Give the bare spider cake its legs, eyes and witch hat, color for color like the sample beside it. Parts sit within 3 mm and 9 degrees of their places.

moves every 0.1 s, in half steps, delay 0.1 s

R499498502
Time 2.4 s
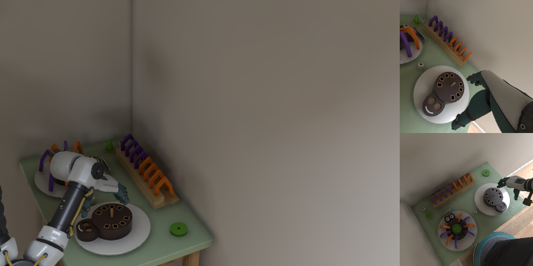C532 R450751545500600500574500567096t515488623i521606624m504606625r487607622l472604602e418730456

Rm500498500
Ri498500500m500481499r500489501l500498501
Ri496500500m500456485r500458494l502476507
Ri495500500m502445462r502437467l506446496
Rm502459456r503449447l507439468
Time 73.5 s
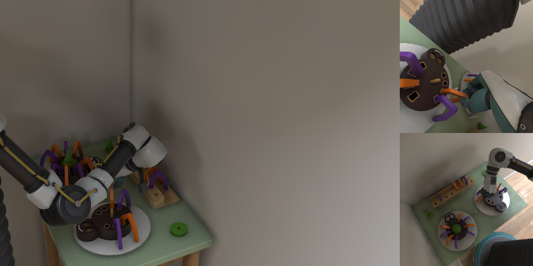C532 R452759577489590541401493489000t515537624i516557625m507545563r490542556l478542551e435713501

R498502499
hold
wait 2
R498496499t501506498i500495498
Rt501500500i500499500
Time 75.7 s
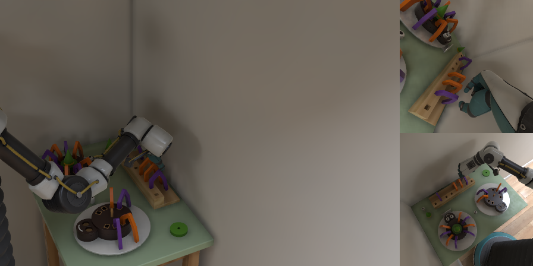C532 R487754604533591526448494585012t515528624i515566625m506543574r490540566l478539559e433714512

hold
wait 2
R498506499t500501500i500499500
R499514497m500500499r500500499l501500499
R499522497t500501500m500501500r501500500l501500500
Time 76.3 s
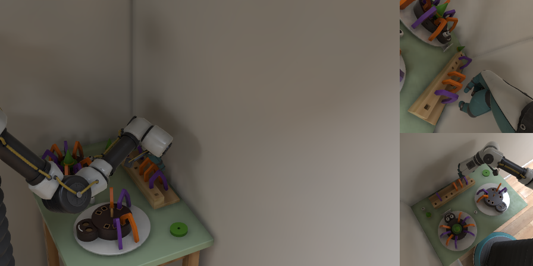C532 R487754604534590526448495585012t515528624i515566625m506543574r490540566l478539559e433714513

R498524499t500501500i500499500m500500499r500500499
R498520499t500502500i500497500m500500501r500500501l500500501
R497512501t500501500i500499500m499500500r499500500l500501500
Rt500502500i500498500m500500501r500500501l500500501
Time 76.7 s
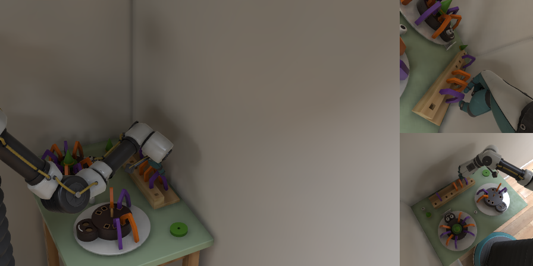C532 R488759603534590526448495585010t515529624i515565625m506543573r490540565l479539559e432715513

Rt500501500m500500499r500500499l500500499
Rt500499500i500499500m500500501r500500501l500499500
Rt500501500i500498500m500500499r500500499l500500499
Rt500501500i500499500m500500501r500500501l500500501
Rt500505500i500495500
R496498499i501495500
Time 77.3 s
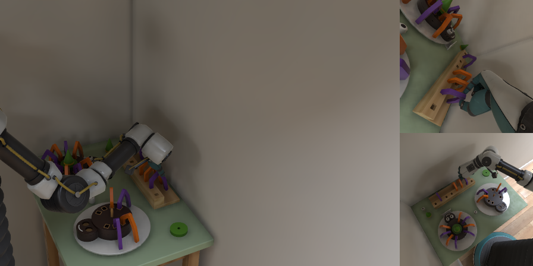C532 R488760604534590526448495585007t515531624i516562625m506543573r490540566l478539559e432715514

R496498499498500499500t500504500i501495500
Rt500504500i501495500
Rt500501500i500496500
Rt500504498i500496498m500500499r500500499l501500499
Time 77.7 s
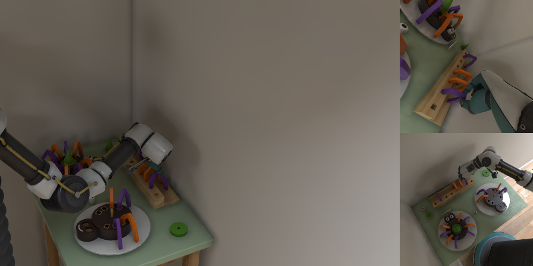C532 R488760603534591525448495586000t515535625i516557626m506543574r490540567l478539560e432715514

R498486499t501508497i501492496m500500497r500500497l501500497
R499466497t501512496i502490496
R494446481500508500500m500500497r500500497l501500497
R483434453500520500500m500500497r500500497l501500497
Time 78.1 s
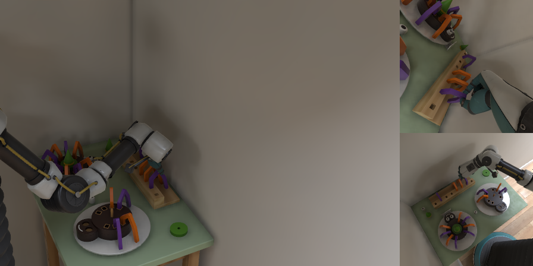C532 R488758603534591525448495586000t515536624i516556625m506543572r490540564l479539558e433714513

R471442421500534500500m500500497r500500497
R462462399500542500500i501490496m500500497r500500497l500500498
R458486387499548502500m500500497r500500497l500500498
R458500387499548502500
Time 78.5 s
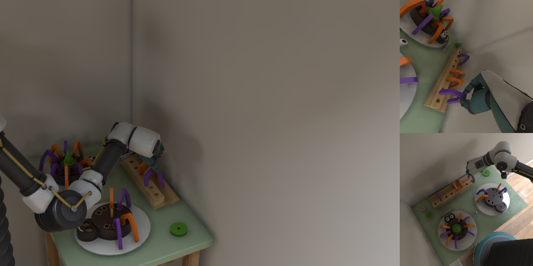C532 R484748590538591518466496594000t515536624i516556625m506544569r490540561l479539555e433714493

R461506397500546500500m500500497r500501497l500501498
R464512406500542500500
R469516421500536500500m500500497
R476518438499528502500
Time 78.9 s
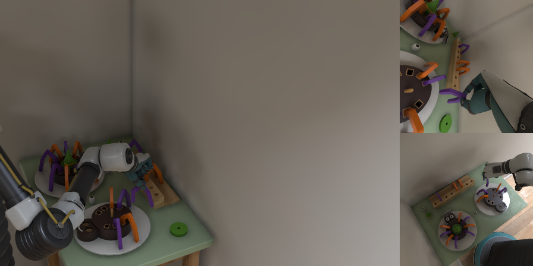C532 R476749568541591506497495600000t515536624i516556625m506544565r490541558l479540552e431705467

R485516460499518502500m500501498r499501499l500501499
R491514478500512500500
R497508490
R499504497r500502499l500501499
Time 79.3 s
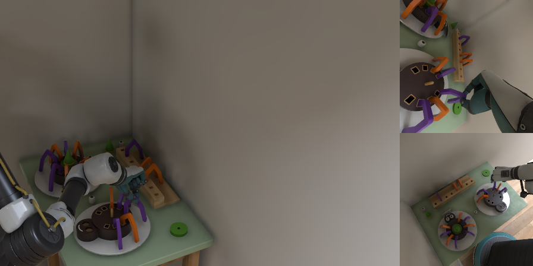C532 R473752558541591500511495599000t515536624i516556625m506545563r490541557l478541551e429701458

R499500502
hold
hold
hold
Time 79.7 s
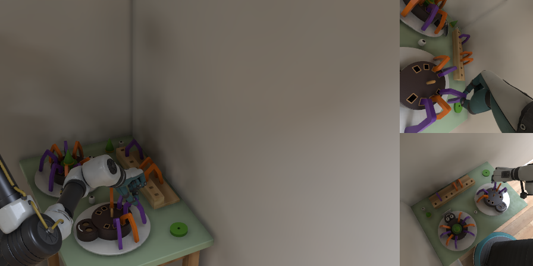C532 R473753557541591500512495599000t515536624i516556625m506545563r490543556l478542550e428701458

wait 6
R499500504
R498500506
hold
hold
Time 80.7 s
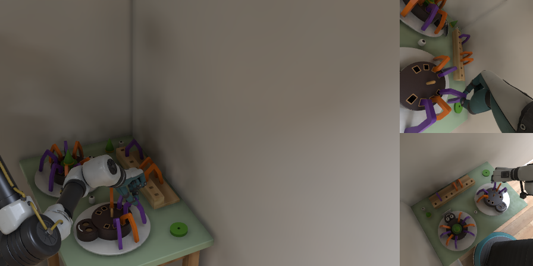C532 R473753558541591500512495599000t515536624i516556625m506545563r490543556l478542550e427702459

hold
R501500503
R503504503
R503510503
R501514504501500503500
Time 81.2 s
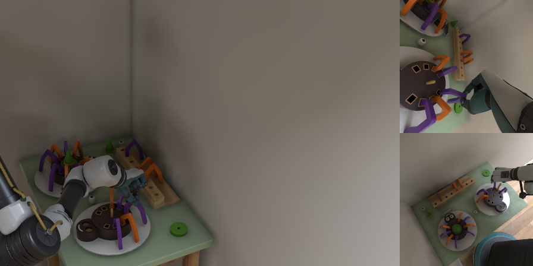C532 R474755558541591499512495599000t515536624i516556625m506545563r490543556l478542550e426704459

R499518504
R497520503500500500500
R497520501
R497518503
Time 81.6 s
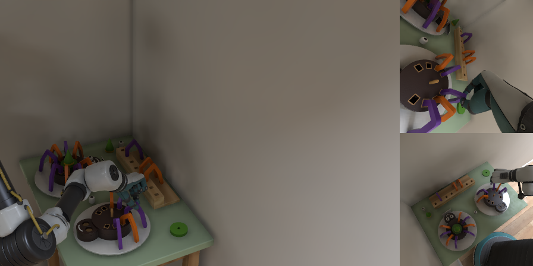C532 R473758558541591500512495599000t515536624i516556625m506545563r490543556l478542550e424706460

R497510503
hold
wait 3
Rt501505499i501495499
R499496502t499500500i500499500
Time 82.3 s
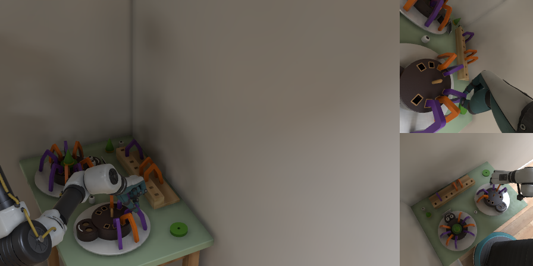C532 R473761558541591500512495599000t515536624i516556625m506545563r490543556l478542550e421709461

Rt500498500i500502500
R499494502t500496500i499504500
R498478506t500492500i499509500m500500502r500499502l500499501
R502460513499496502500i499509500m500497504r500497503l501498505
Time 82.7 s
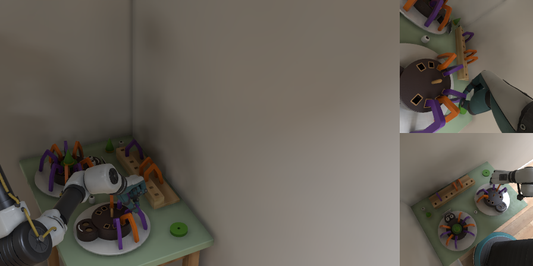C532 R473760558541591500512495599004t515533624i516559625m506545563r490543556l478542551e422708461

R508452543500486506500m500499507r500499505l500499504
R516456578500474511500m500500504r500499503l501498504
R523468608499466515500m500500503r500501505l501499504
R523482623496460516500t501500500m500500502r500499505l501499504
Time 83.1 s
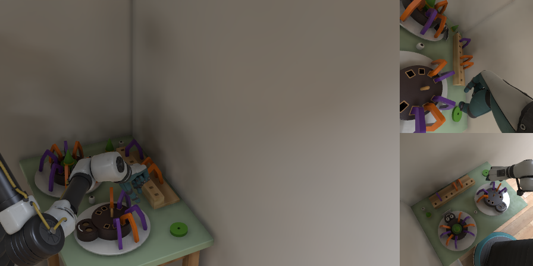C532 R475752568536593504501495600014t514527624i515568625m507543569r490541561l478539555e430709472

R524490634496458516500r500499505
R524494634496456516500m500500502r500500502l500500502
R522498627496458516500m500500502r500500501
R518502615497462514500m500500502
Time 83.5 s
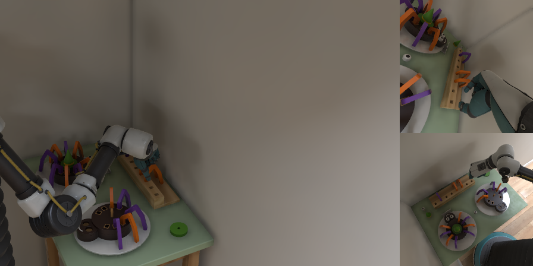C532 R480751594523597510473497596014t515527624i515568625m507543571r490540566l479539559e432715508

R514504590497470509500m500500502
R509504563498478506500m500500502
R505504534499488504500m499501502
R501502515499494502500
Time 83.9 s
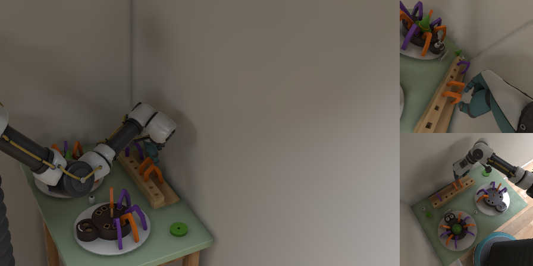C532 R482753610515598511456496590013t515527624i515568625m507543573r490540566l479539560e433710527

R499500504
hold
hold
hold
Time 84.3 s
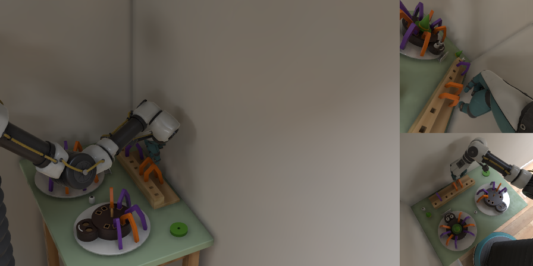C532 R483753612513598511454496589014t515527624i515568625m506543574r490540566l479539560e434708531

hold
R498496499
Rt500503500i500496500
R498502499t500501500i500498500
R497512497501502498500t500502500i500498500
R497520497i500498500
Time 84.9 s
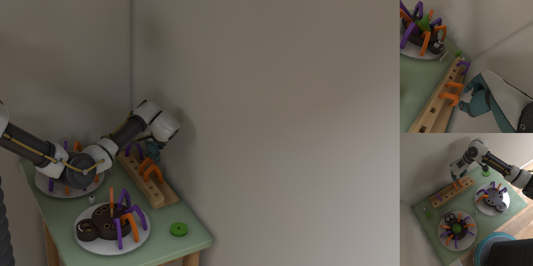C532 R483754612513598511454496589011t515528624i515566626m506544574r490540566l479539560e434708531

R496524499i500497500
R498520499i500498500m500500499
R498514499t500502500i500498500m501500500
R498504499t500501500i500498500
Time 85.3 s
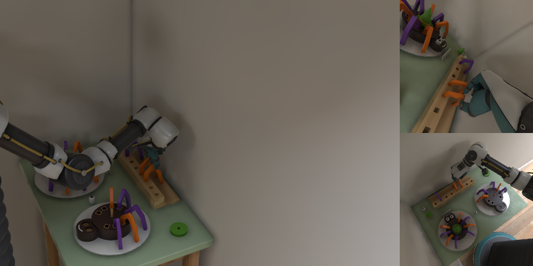C532 R483759612514598511455496589009t515529624i515563626m506544574r490540566l479539560e433709531

Rt500502500i500499500m500500501
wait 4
R497494497
hold
hold
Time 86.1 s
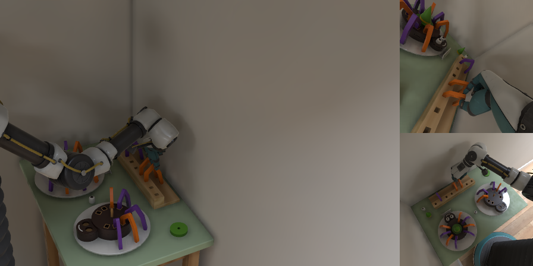C532 R483760612514598511455496589007t516531624i516562626m506544575r490540566l479539560e432709531

hold
R496498499t499504500i500494500
hold
Rt500504500i501494500
Rt500504500i501494500
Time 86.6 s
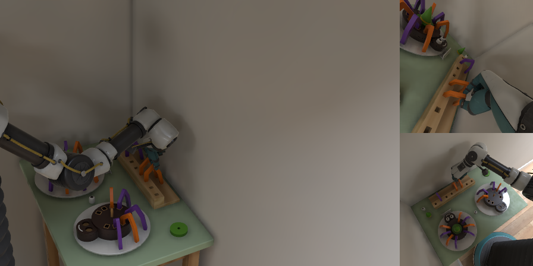C532 R483760612514598511455496589002t515534624i516558626m506544575r490540566l479539560e432709531

Rt501502499i501496499
R496494499t501506498i501492497m500500498r500500499l500500499
R497476497500502500500t501511496i502489495m500500497r500500497l501500497
R496454494500506500500t501512496m500500497
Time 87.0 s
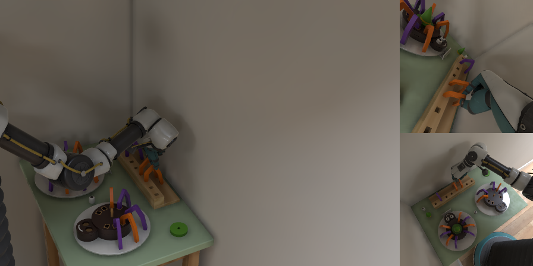C532 R483760612514598511455496589000t515534624i516556626m506544574r490540566l478539559e432709531

R490432480500518500500t501513496i502489496m500500497r500500497l501501497
R481424463500532500500t501512497m500500497r500500497l501501497
R473428446500550500500m500500497
R465438432500564500500t501511497m500500497r500500497l500500498
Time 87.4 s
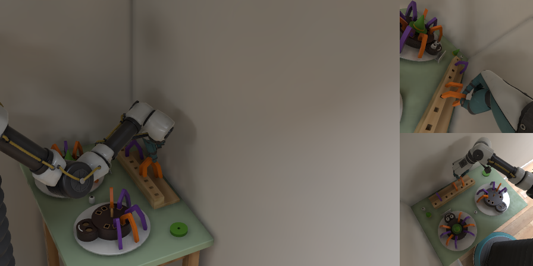C532 R481749608515598509465497594000t515536624i517556626m506544570r490540562l479540556e433712523

R460452424500572500500
R457460419500578500500m500500497r500501497l500500498
R455468412500586500500
R454472405500594500500m500500497r500501498l500501498
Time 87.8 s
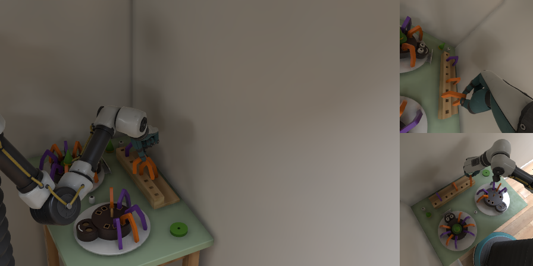C532 R474738591518598500519496598000t515536624i517556626m506544566r490541558l479540553e424721501

R451476399500598500500
R451482399499600502500m500501498r499501499
R452490398497600501500
R454496398497600501500
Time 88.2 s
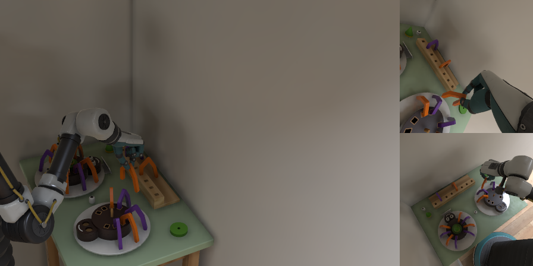C532 R465734573515599492569495572000t515536624i517556626m506544564r490541557l478541551e410727497

R452508398496598501500t502511496m500500499r500501499l500501499
R454520398496598501500
R459544408497588501500
R464568423497574501500
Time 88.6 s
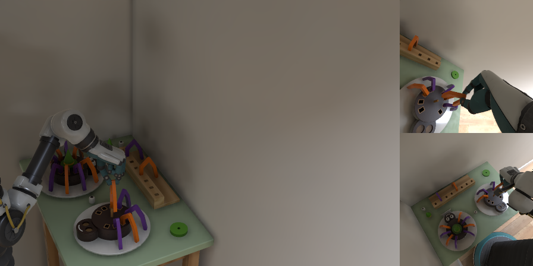C532 R456736552506599485599496513000t515536624i517556626m506545563r490542556l478542551e393731499

R475578451497548501500
R487570478497524501500
R495546496
R499526504
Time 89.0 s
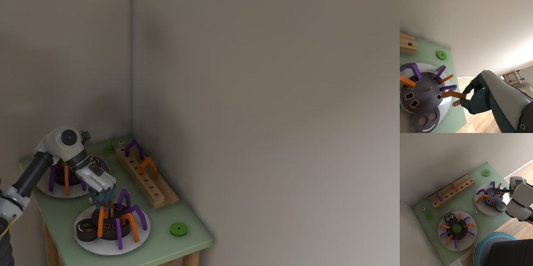C532 R451749541500599483597496477000t515536624i517556626m506545563r490543556l478542551e385731493

R499510504
hold
hold
hold
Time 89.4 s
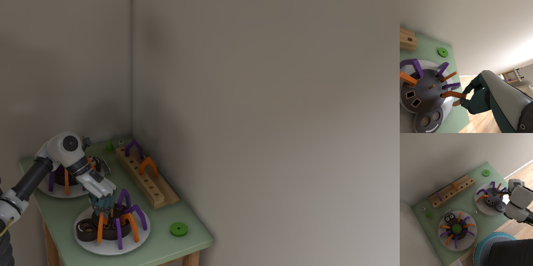C532 R451753541499599483597497476000t515536624i517556626m506545563r490543556l478542551e384730492

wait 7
R501498504
hold
hold
hold
R499500502499502497500
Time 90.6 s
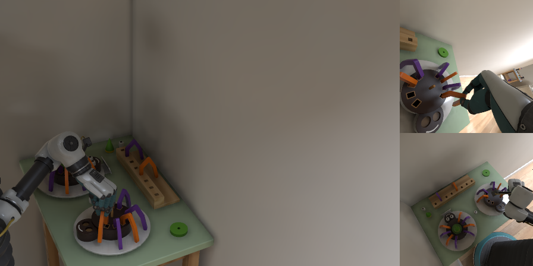C532 R451753541499599483597497476000t515536624i517556626m506545563r490543556l478542551e385731492

R498504499497502497500
R497510501499502497500
R497514501
R499518502
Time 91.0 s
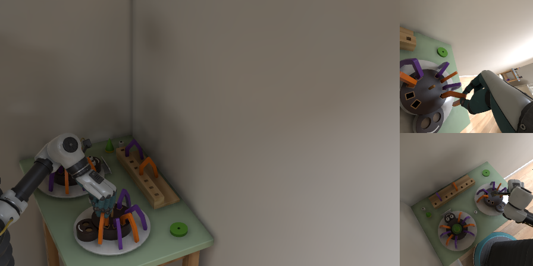C532 R452755541501598482597495475000t515536624i517556626m506545563r490543556l478542551e384731493

R499520502
R499520502
R497518503
R497510503
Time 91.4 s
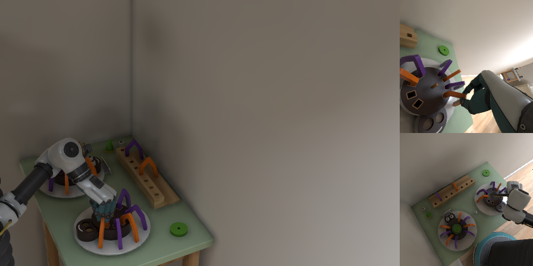C532 R452759541501598482597495475000t515536624i517556626m506545563r490543556l478542551e383730492

hold
R499498502
hold
hold
Rt501505499i500494498
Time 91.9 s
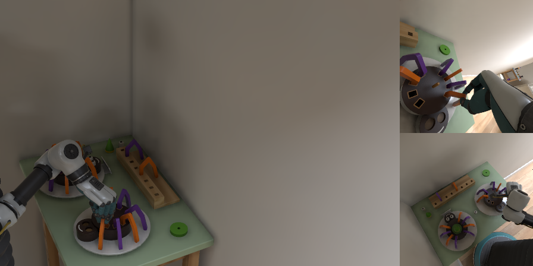C532 R452760541501598482597495475000t515536624i517556626m506545563r490543556l478542551e382730492

R499496502t500499500i500499500
Rt500498500i500502500
R499492502t500496500i500504500
R498474506499496502500t500496500i500505500
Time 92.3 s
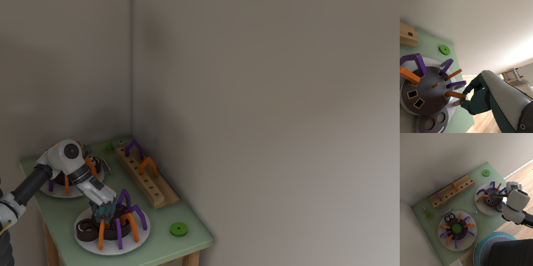C532 R452760541501598482597495475002t515534624i516557626m506545563r490543556l478542551e383730492

R498454512498488506500t500497500i499505500m500500501
R499440533498464516500t500499500m500500502r500497503l500499501
R499440555496440528500m500499507r500498506l501498505
R498456570492424535500m500499505r500499505l500498504
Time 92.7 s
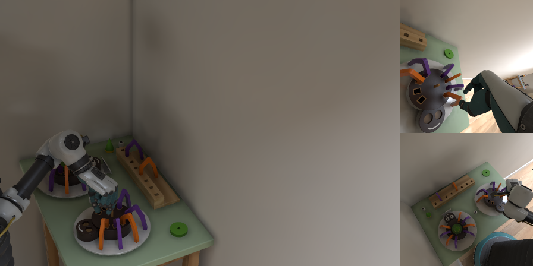C532 R451751545496598481600502491008t515531624i516563626m506545564r490541557l478541551e385731494

R498478571488424534500m500498505r500500503l501499506
R497494563488434528500m500499504r500500502
R496500547490450522500r500500502l501499504
R496502528493470512500r500500502l500500502
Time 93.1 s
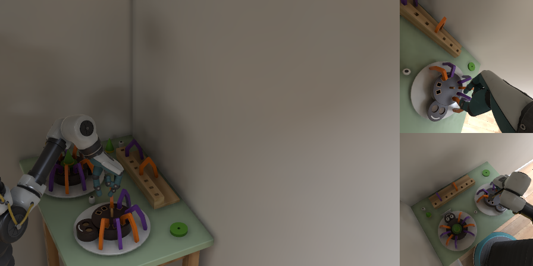C532 R451748557487594469590524536007t515531624i516563626m506542571r490540562l479539558e395731503

R497500514495484507500m500501502r500500502
R498498506r500500502l500500501
R499496504500498500500m500501502r500500502
R497498501
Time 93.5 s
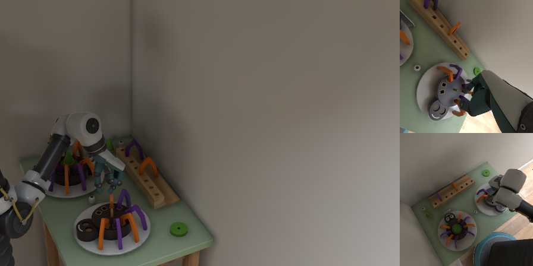C532 R451748560486593465584529545007t515531624i516563626m506543573r490540565l478539560e397730507

hold
hold
hold
B500500501
B499500509
